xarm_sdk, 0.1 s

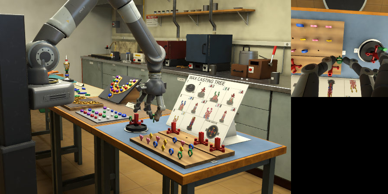R 537 -162 94, 0 1 -100, 21 98 1, 20, tips 0 -23 176, 30 115 164, 0 20 178, -30 116 164. Base. Camera -616 -1223 480, 71 68 -19, 70 -72 1
arm.set_servo_cartesian([536.7, -161.7, 94.2, 179.7, 0.0, 168.0])
arm.set_gripper_position(110)
arm.move_thumb(0.0, -22.6, 176.1)
arm.move_index(30.3, 115.1, 164.1)
arm.move_middle(0.0, 20.3, 177.8)
arm.move_ring(-30.3, 115.9, 164.4)
base.move(0.0, 0.0, 0.0)

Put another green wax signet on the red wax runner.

arm.set_servo_cartesian([558.4, -114.0, 96.6, 179.5, 0.0, 168.1])
arm.set_gripper_position(29)
arm.move_thumb(0.0, -20.6, 175.3)
arm.move_index(30.3, 116.0, 163.8)
arm.move_middle(0.0, 17.4, 176.7)
arm.move_ring(-30.3, 116.3, 163.7)
